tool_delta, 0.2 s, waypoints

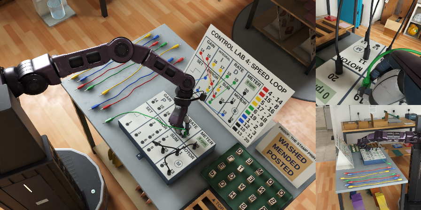R 114 1100 565, 36 87 -34, -67 -2 -75, 0, tips 15 34 103, 13 53 105, 6 37 56, -8 36 49, -18 34 45. Base. Camera 1170, 1 85 53, 100 -1 0

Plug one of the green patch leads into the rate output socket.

R500504502500499500514t497486502i500504500m499499506r500498506l501498505 B500500500
